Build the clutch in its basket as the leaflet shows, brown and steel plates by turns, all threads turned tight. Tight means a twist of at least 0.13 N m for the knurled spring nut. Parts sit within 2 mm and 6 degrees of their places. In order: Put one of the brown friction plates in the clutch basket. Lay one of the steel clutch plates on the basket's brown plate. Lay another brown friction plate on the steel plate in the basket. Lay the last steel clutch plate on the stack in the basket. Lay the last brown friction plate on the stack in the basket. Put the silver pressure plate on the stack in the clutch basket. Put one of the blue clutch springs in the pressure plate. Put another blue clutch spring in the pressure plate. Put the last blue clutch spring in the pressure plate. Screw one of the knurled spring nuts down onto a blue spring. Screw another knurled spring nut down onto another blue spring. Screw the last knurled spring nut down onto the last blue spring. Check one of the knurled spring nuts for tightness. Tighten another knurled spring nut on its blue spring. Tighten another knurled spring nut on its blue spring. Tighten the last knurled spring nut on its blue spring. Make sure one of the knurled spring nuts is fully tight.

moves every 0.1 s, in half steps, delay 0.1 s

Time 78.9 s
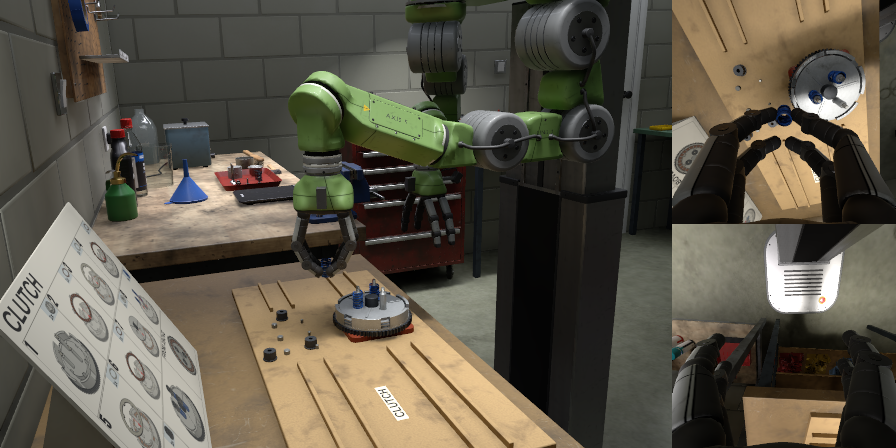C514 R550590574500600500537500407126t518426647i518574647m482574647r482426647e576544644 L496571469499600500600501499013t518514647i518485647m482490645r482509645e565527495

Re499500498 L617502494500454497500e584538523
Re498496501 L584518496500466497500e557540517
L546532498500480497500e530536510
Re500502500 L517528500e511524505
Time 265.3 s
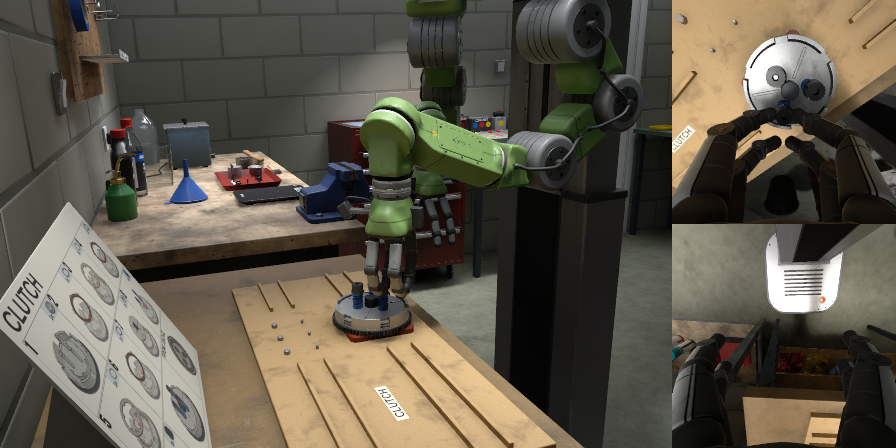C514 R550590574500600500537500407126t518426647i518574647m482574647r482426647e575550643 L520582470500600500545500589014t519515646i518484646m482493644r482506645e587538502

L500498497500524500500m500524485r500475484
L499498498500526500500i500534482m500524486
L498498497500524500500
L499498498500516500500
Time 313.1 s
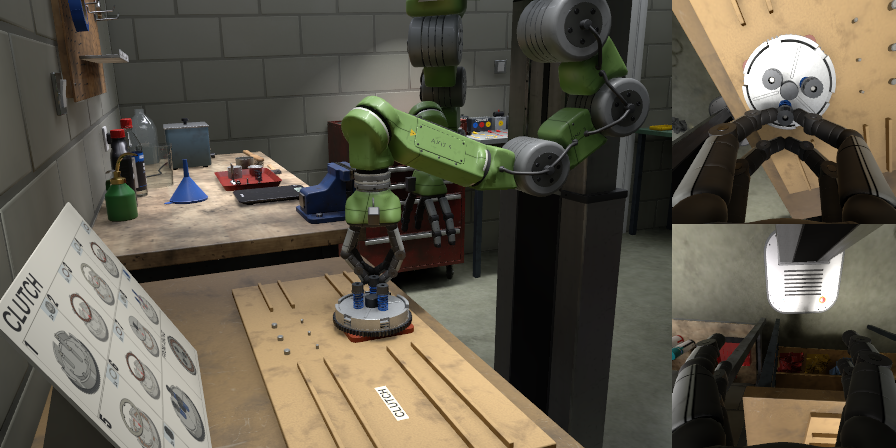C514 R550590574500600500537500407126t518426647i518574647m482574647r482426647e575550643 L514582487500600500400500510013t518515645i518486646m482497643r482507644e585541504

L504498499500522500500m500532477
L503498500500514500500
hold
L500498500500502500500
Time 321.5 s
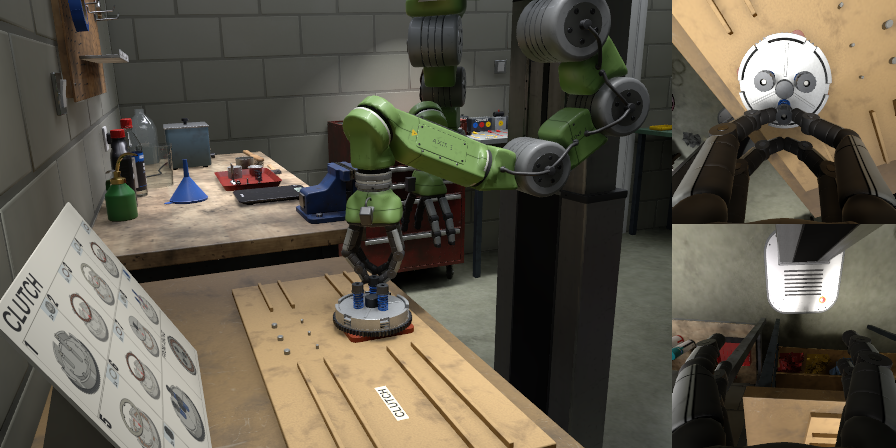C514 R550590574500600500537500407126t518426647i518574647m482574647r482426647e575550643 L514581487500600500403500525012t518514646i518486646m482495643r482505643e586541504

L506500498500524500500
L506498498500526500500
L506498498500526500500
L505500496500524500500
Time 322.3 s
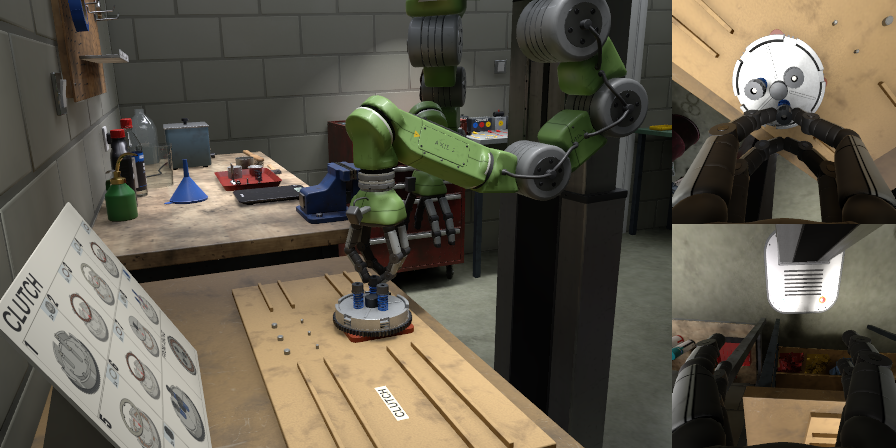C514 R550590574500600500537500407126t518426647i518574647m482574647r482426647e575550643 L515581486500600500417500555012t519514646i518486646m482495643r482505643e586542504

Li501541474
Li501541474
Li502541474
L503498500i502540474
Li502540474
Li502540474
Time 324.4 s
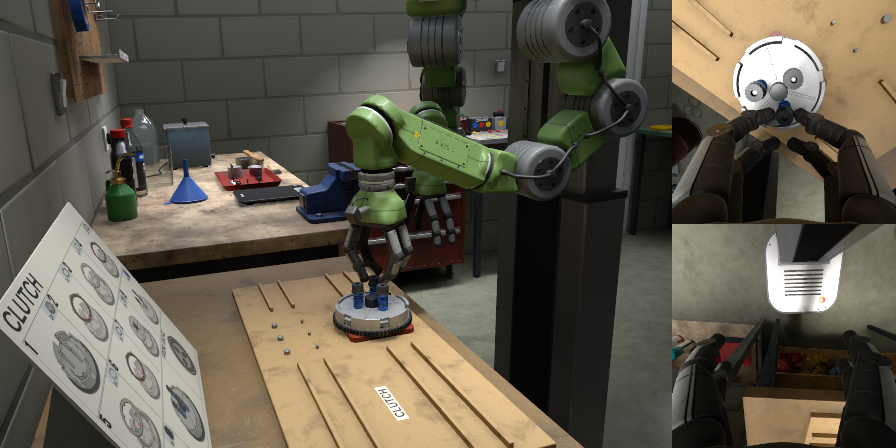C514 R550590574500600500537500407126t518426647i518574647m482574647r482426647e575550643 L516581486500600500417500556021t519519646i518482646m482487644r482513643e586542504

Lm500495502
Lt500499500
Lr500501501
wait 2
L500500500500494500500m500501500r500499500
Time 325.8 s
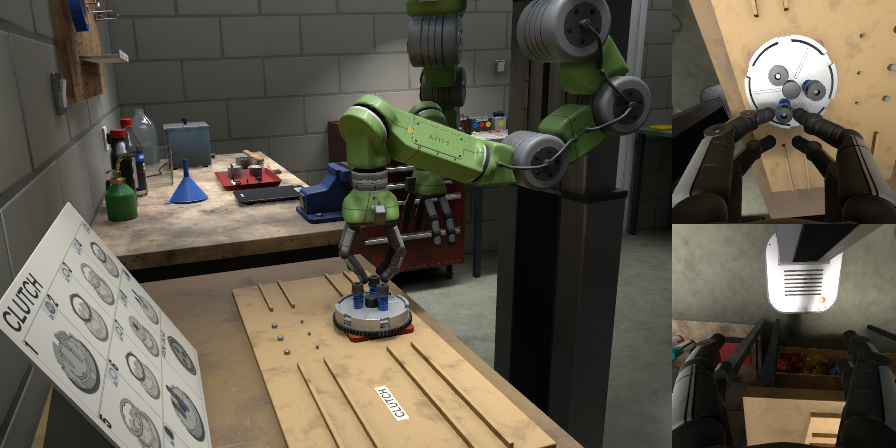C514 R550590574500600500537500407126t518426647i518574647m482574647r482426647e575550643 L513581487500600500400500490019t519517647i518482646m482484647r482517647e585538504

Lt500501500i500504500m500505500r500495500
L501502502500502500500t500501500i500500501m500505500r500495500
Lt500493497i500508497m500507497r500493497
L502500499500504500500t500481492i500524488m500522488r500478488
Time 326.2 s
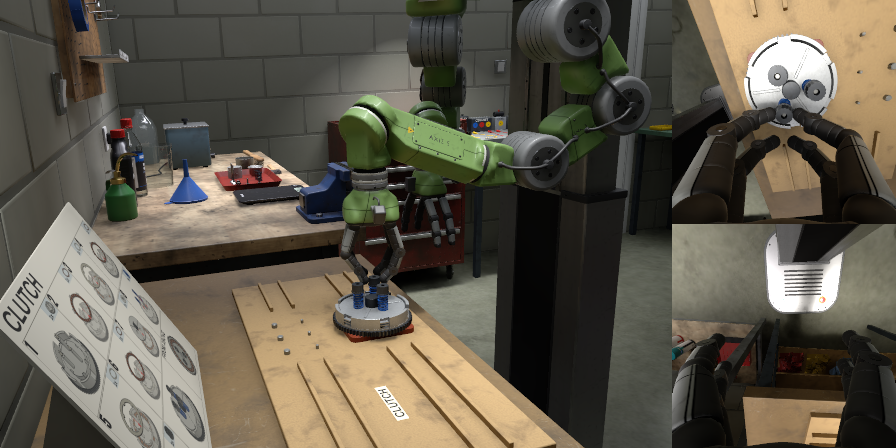C514 R550590574500600500537500407126t518426647i518574647m482574647r482426647e575550643 L513581487500600500400500491018t519517647i518483647m482489647r482512647e585538504

L502500499500508500500t500471485i500537477m500533478r500467478
L504500499500514500500t500470483i500540474m500532477r500468477
L504498499500520500500r500469479
L506498498500524500500m500530479
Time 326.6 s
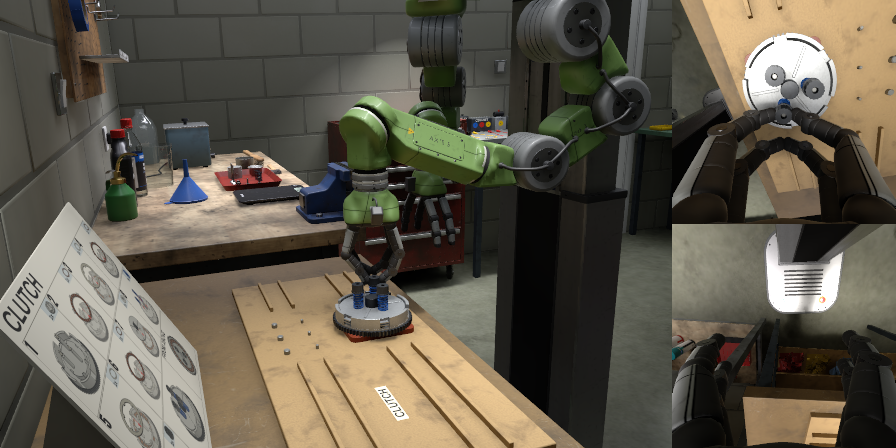C514 R550590574500600500537500407126t518426647i518574647m482574647r482426647e575550643 L513581487500600500400500499012t519513646i518485646m482496643r482505643e585539504

L506498498500524500500
L506498498500524500500i500540475
L506498498500526500500
L506498498500524500500
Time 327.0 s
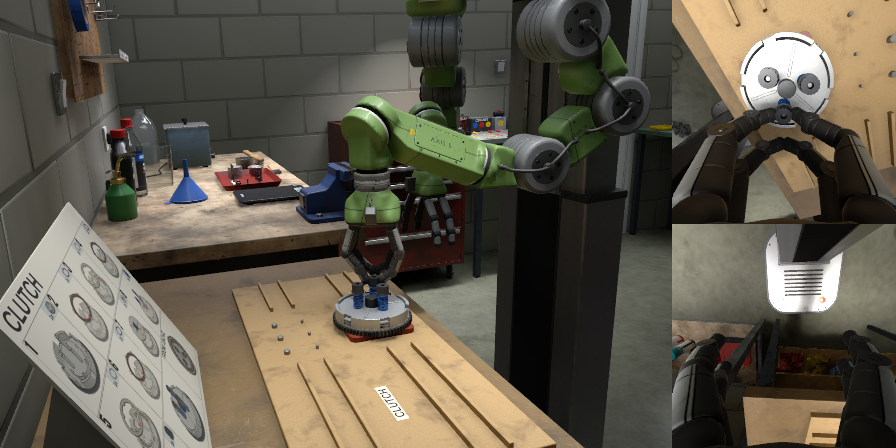C514 R550590574500600500537500407126t518426647i518574647m482574647r482426647e575550643 L514581487500600500401500515012t520513646i518485646m482495643r482505643e586539504

L504498499500516500500
hold
hold
hold
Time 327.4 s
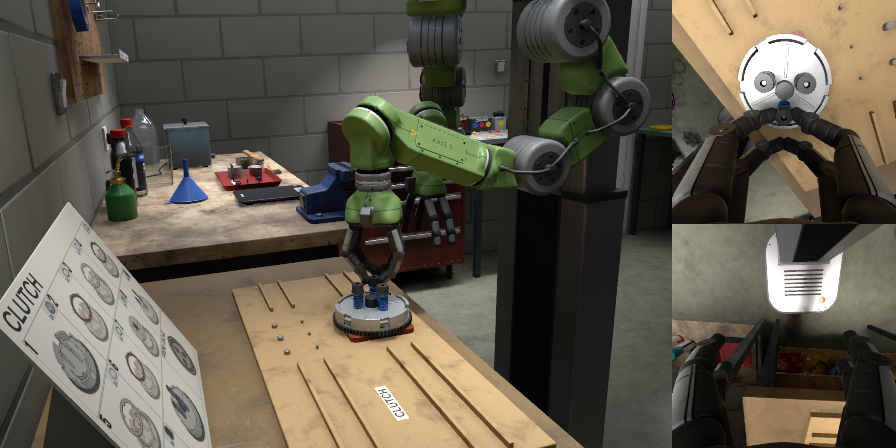C514 R550590574500600500537500407126t518426647i518574647m482574647r482426647e575550643 L514581486500600500403500525012t520513646i518485646m482495643r482505643e586540504

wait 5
Li501539475
Lt498471483i501539475
Li501539475
Li501539475
Li501539476
Li501539476
Li501539476
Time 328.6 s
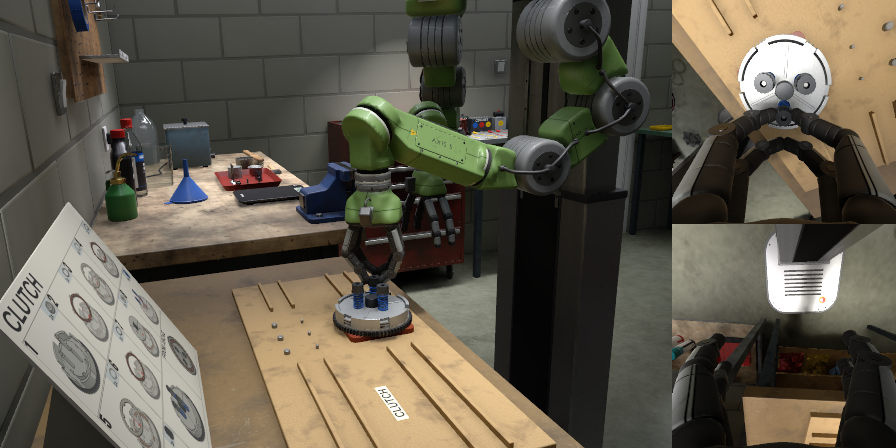C514 R550590574500600500537500407126t518426647i518574647m482574647r482426647e575550643 L514581486500600500403500524012t519513646i518485646m482495643r482505643e586540504

L505498504500504500500i501539476
L505498504500512500500i501539476
L507498502500520500500i501539476
L507498502501524502500i501539476
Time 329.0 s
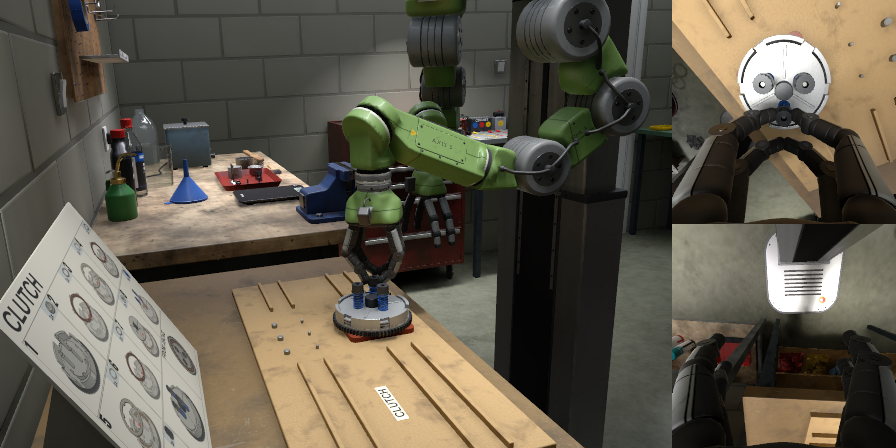C514 R550590574500600500537500407126t518426647i518574647m482574647r482426647e575550643 L514581486501600500404501530012t519513646i518486646m482495643r482505643e586540504

L508498501501526502500i501539476
L508498501500526500500i501539476
L508498501500526500500i501539476
L507498500500524500500i501539476
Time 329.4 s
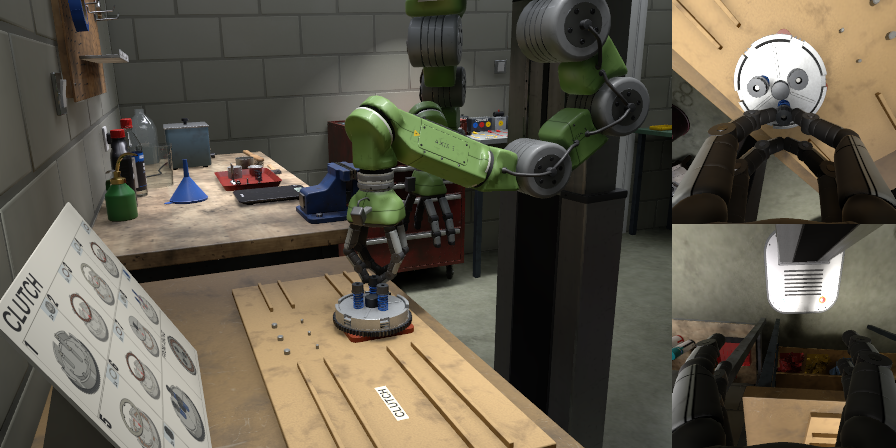C514 R550590574500600500537500407126t518426647i518574647m482574647r482426647e575550643 L515581486500600500411500546012t519513646i518485646m482495643r482505643e586541504

L507500500500520500500i501539476
L504498499500512500500i501539476
Li501539476
Li501539476
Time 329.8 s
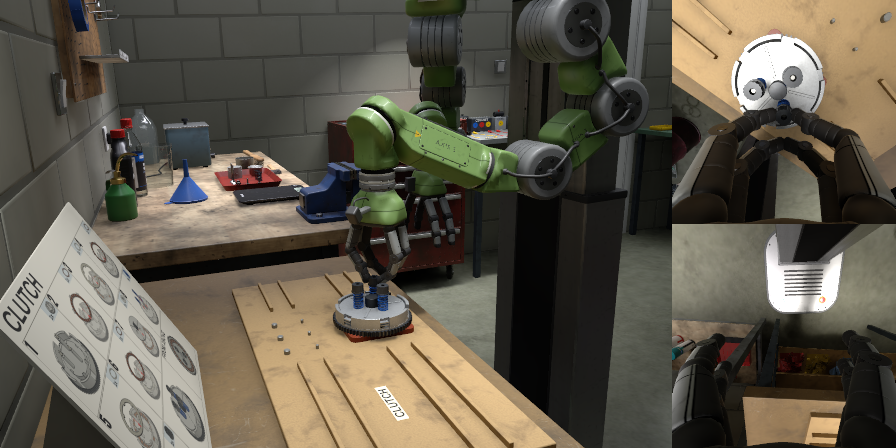C514 R550590574500600500537500407126t518426647i518574647m482574647r482426647e575550643 L516581486500600500417500556012t519513646i518485646m482495643r482505643e587542504

Li501539476
Li501539476
Li501539476
Li501539476
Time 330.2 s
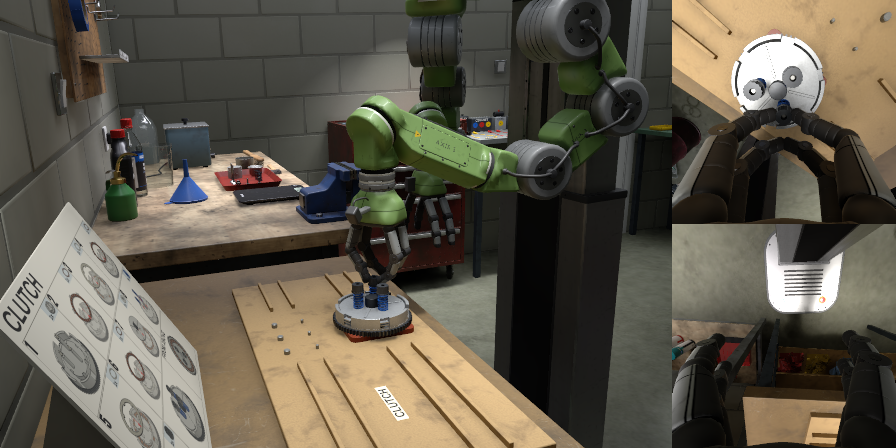C514 R550590574500600500537500407126t518426647i518574647m482574647r482426647e575550643 L516581486500600500417500556012t519513646i518485646m482495643r482505643e587542504

Lt500480491i501527487m500521488r500479488
Lt500495498i500507498m500505498r500495498
Lt500501500i500499500m500499500r500501500
L503500500t500501500i500499500m500499500r500501500
L503500500t500501499i500498499m500499499r500501499
Lt500501500i500498500m500498500r500502500
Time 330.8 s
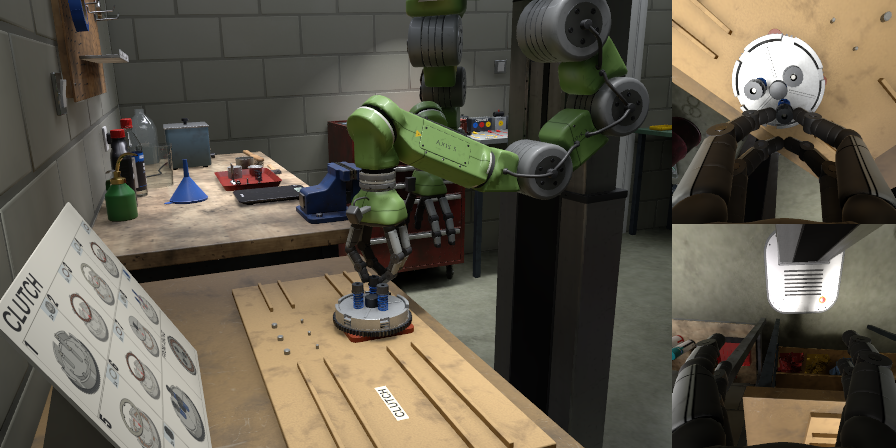C514 R550590574500600500537500407126t518426647i518574647m482574647r482426647e575550643 L516581486500600500417500556017t519517647i518483646m482493644r482507644e587542504

Lt499505500i500494500m500491501r500508501
Lt499506500i500495500m500489502r500510502
Lt499505500i500497500m500489502r500510502
Lt500501500m500493502r500507502
hold
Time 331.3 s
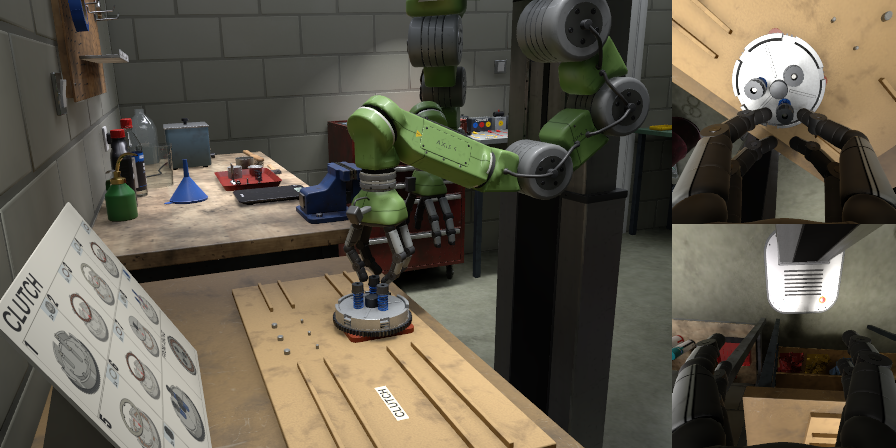C514 R550590574500600500537500407126t518426647i518574647m482574647r482426647e575550643 L516581486500600500417500556028t518522647i518479646m482484645r482516645e587542504

Lm500498501r500503501
hold
Lm500499500
hold
L502494499t500501500i500499500m500498500r500502500
L500476500500494500500
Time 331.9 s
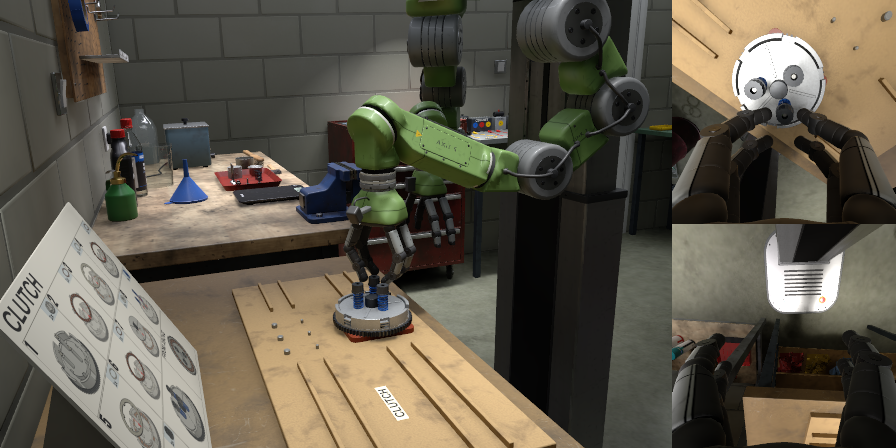C514 R550590574500600500537500407126t518426647i518574647m482574647r482426647e575550643 L516581486500600500417500556027t518522647i518479646m482479646r482521646e587542504

L498464501500480500500
L494464502500448500500
L491474502500422500500e490472497
L489480498500408500500e488484497
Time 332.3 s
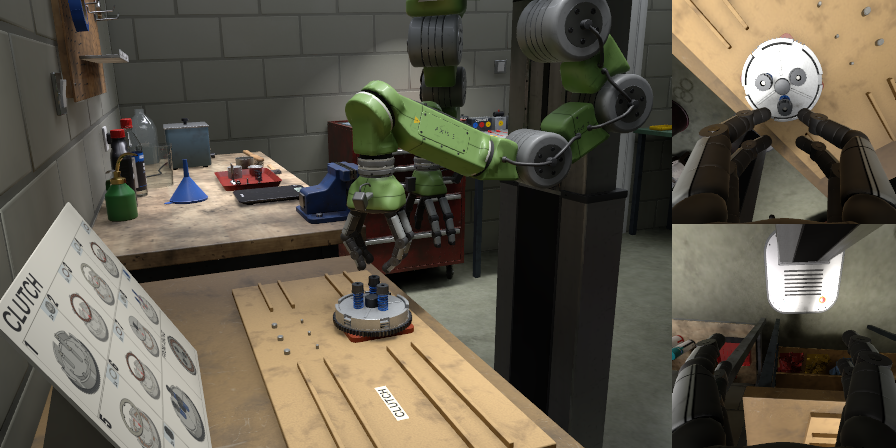C514 R550590574500600500537500407126t518426647i518574647m482574647r482426647e575550643 L515575486500600500406500534029t518522647i518478646m482478647r482522646e586537504

L486484495500406500500e485492496
L488490491499406498500e484496495
L491494487500406500500e484498495
L491496484500404500500e488496494
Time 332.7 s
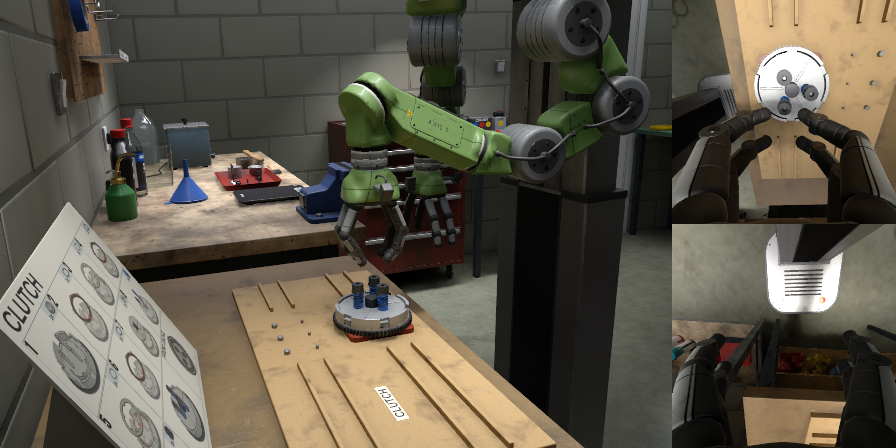C514 R550590574500600500537500407126t518426647i518574647m482574647r482426647e575550643 L512572485500600500405500469029t518522647i518478646m482478647r482523646e583535503

L491496482500404500500e488496494
L495498479500406500500e488498494
L496500478500406500500e491498494
L498500477500404500500e492498493
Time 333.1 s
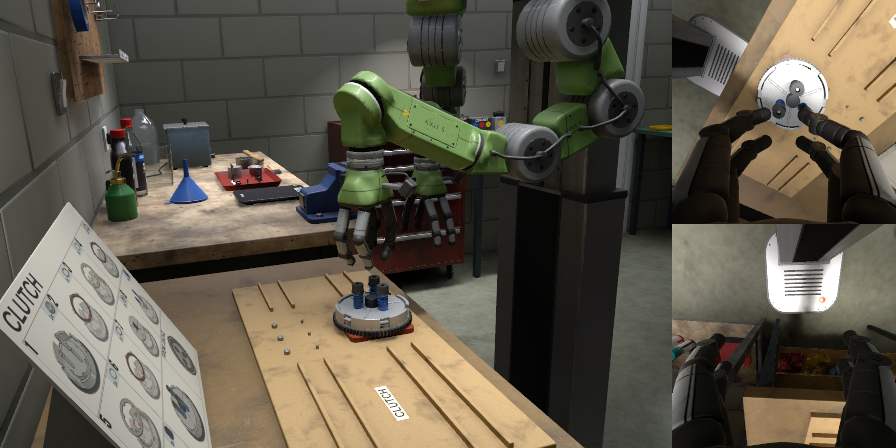C514 R550590574500600500537500407126t518426647i518574647m482574647r482426647e575550643 L511572481500600500445500416029t518522647i518478646m482478647r482523646e581534502

L499500476500404500500e494498495
L501502474500406500500e496500495
L504502475500406500500e498502494
L508502477500406500500e501500494
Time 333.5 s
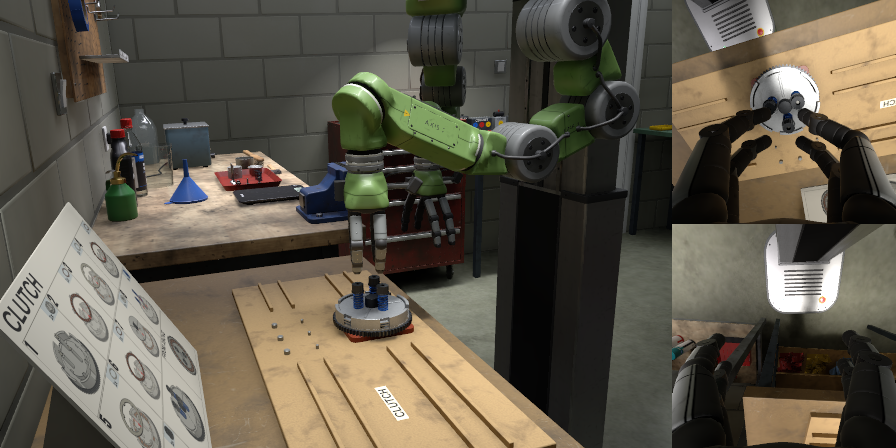C514 R550590574500600500537500407126t518426647i518574647m482574647r482426647e575550643 L510572476500600501510501400029t518522647i518478646m482478647r482523646e579534501

L511502477499404498500e502502496
L513504478499404498500e505504496
L515504479498406501500e506504498
L514506482500406500500e510504500
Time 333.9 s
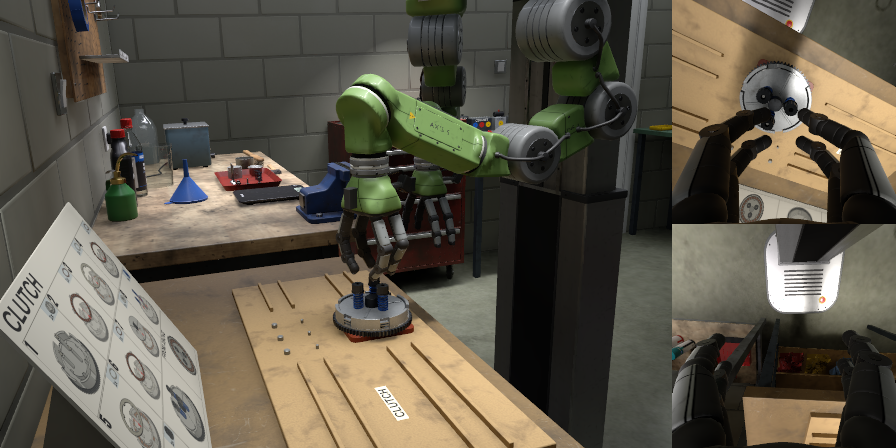C514 R550590574500600500537500407126t518426647i518574647m482574647r482426647e575550643 L512573471500600500570500429029t518522647i518478646m482478647r482523646e579534500

L517508485500406500500e510504500
L518510487500406500500e511506502
L517510490500406500500e512506503
L517510493500408500500e512504503
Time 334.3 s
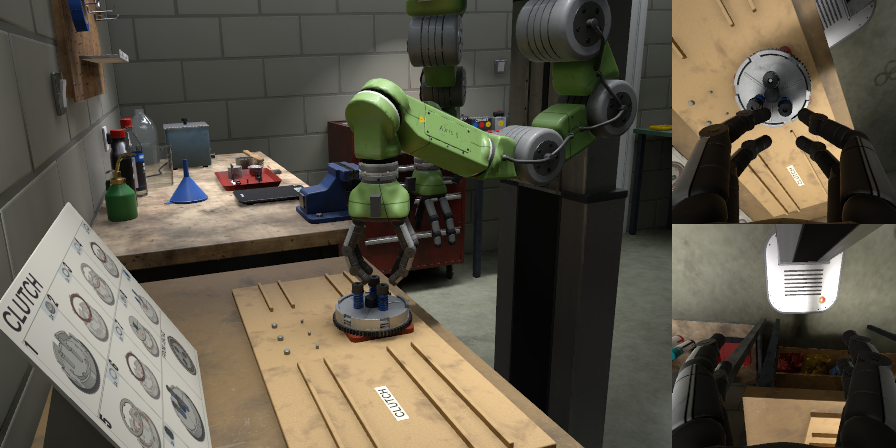C514 R550590574500600500537500407126t518426647i518574647m482574647r482426647e575550643 L515575468500600500599500488029t518522647i518478646m482478647r482523646e581535500

L515512497500416500500e512504503
L512510499500438500500e508508504
L508508501500462500500
L504502502500482500500
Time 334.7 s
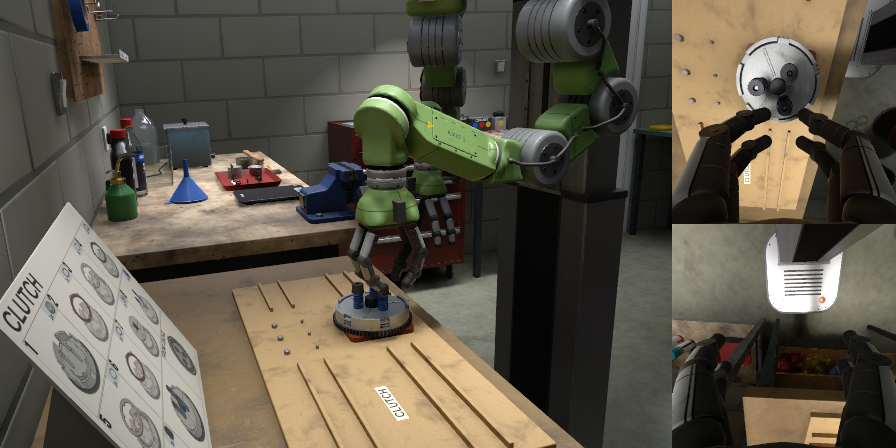C514 R550590574500600500537500407126t518426647i518574647m482574647r482426647e575550643 L518577468500600500592500539029t518522647i518478646m482478647r482523646e584536500

hold
hold
L500508500500502500500
L501516502500504500500
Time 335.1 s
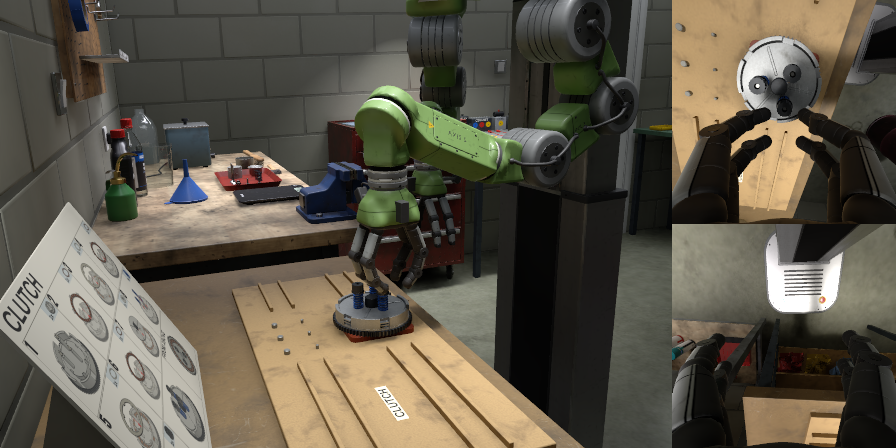C514 R550590574500600500537500407126t518426647i518574647m482574647r482426647e575550643 L518577468500600500590500544029t518522647i518478646m482478647r482523646e584536501

L501518502
L501516502t500497500i500502500m500503500r500498500
L500508500t500495500i500504500m500505500r500495500
L502504499500502500500t500495500
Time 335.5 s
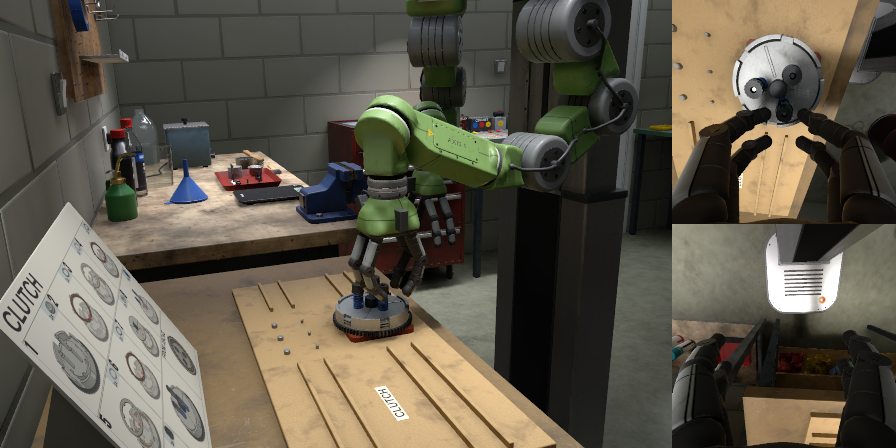C514 R550590574500600500537500407126t518426647i518574647m482574647r482426647e575550643 L518581468500600500591500542027t518521647i518478646m482479647r482522646e585538501

Lt500495500i500504500m500505500r500495500
Lt500495500i500504500m500505500r500495500
L500500500500502500500t500495500i500504500m500505500r500495500
Lt500501500i500504501m500505500r500495500
